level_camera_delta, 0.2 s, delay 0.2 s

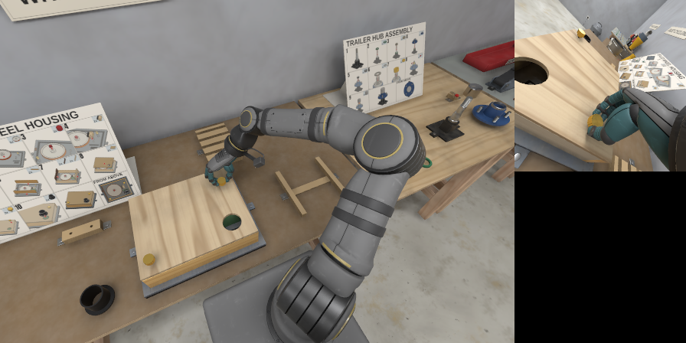R -104 582 437, 0 100 0, -97 0 -24, 17, tips 11 24 104, 19 53 105, 3 53 105. Base. Camera 1483, 0 78 63, 100 0 0

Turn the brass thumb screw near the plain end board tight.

R501500500501600500485t504524491i499484494m501493497 B500500500
